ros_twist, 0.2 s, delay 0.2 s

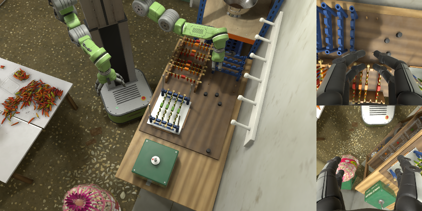R 441 -126 255, 0 0 -100, 0 100 0, 126, tips 18 -74 147, 18 74 147, -18 74 147, -18 -74 147. L 509 516 189, 11 13 -99, 77 -64 0, 18, tips 18 17 147, 18 -17 147, -18 -16 146, -18 16 146. Base. Camera 1180 -143 1373, -42 17 -89, 38 92 -1

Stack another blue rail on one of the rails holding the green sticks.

right_twist: {linear: {x: 0.000, y: 0.002, z: 0.000}, angular: {x: 0.00, y: 0.00, z: 0.00}}
right_gripper: {position: 0.126}
right_thumb: {thumb_x: 0.000, thumb_y: 0.000, thumb_z: 0.000}
right_index: {index_x: 0.000, index_y: 0.000, index_z: 0.000}
right_middle: {middle_x: 0.000, middle_y: 0.000, middle_z: 0.000}
right_ring: {ring_x: 0.000, ring_y: 0.000, ring_z: 0.000}
left_twist: {linear: {x: -0.005, y: 0.192, z: -0.097}, angular: {x: 0.00, y: 0.00, z: 0.00}}
left_gripper: {position: 0.017}
left_thumb: {thumb_x: 0.000, thumb_y: 0.000, thumb_z: 0.000}
left_index: {index_x: 0.000, index_y: 0.000, index_z: 0.000}
left_middle: {middle_x: 0.000, middle_y: 0.000, middle_z: 0.000}
left_ring: {ring_x: 0.000, ring_y: 0.000, ring_z: 0.000}
cmd_vel: {linear: {x: 0.000, y: 0.000}, angular: {z: 0.00}}
